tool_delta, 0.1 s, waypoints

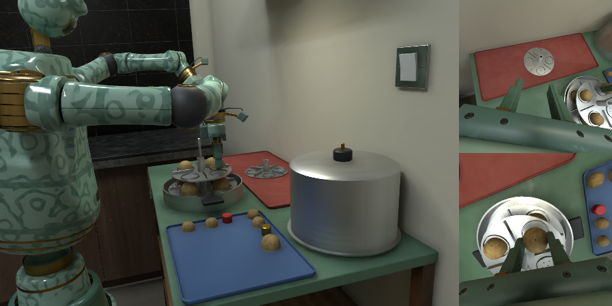R -53 277 1015, 0 100 0, 15 0 -99, 40. L -72 131 1324, 63 76 -14, -22 0 -97, 44. Base. Camera 399, -2 24 97, 100 6 0

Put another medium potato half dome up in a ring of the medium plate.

R501499514500500499490 L500500500 B500500500
